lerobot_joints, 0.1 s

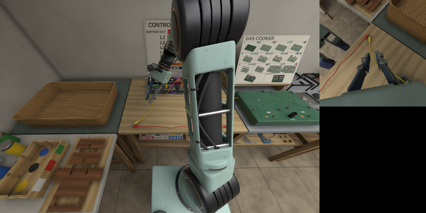R joints -24 26 -21 97 36 81 28, 432 191 128, -32 42 -85, 62 77 15, 21. Torso joints 292. Base. Camera -3 135 564, 65 0 -76, -1 -100 0
{"j1.pos": -24.4, "j2.pos": 25.8, "j3.pos": -20.9, "j4.pos": 97.1, "j5.pos": 35.8, "j6.pos": 80.5, "j7.pos": 27.7, "grip.pos": 15, "t1.pos": 291.9, "forward.pos": 0.0, "left.pos": 0.0, "turn_left.pos": 0.0}

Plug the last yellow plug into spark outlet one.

{"j1.pos": -22.6, "j2.pos": 28.5, "j3.pos": -19.2, "j4.pos": 99.7, "j5.pos": 41.2, "j6.pos": 82.8, "j7.pos": 28.5, "grip.pos": 15, "t1.pos": 291.9, "forward.pos": 0.0, "left.pos": 0.0, "turn_left.pos": 0.0}
